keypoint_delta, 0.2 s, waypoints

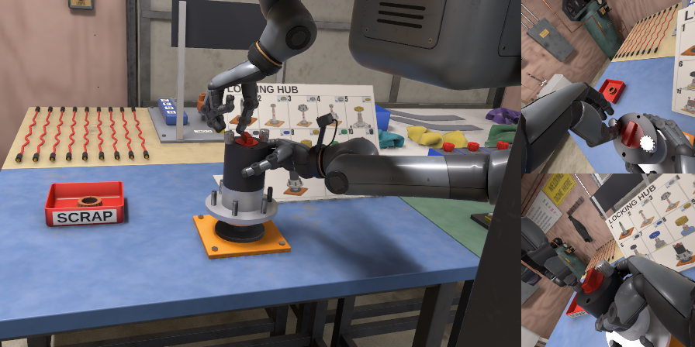R -3 337 931, -95 29 -13, -12 5 99, 77, tips 10 1 123, 28 93 125, 6 95 125, -17 95 121. L -37 261 919, 0 100 1, 96 1 -28, 23, tips 17 -27 123, 25 -67 125, 6 -67 124, -13 -41 59. Base. Camera 505, 3 36 93, 100 -8 0

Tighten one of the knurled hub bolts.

R503503500498502515502501485t503542495i500476499m499486500r501494501 L500502501506499519495500477t500501500i501499500m500498500r500501506 B500500500
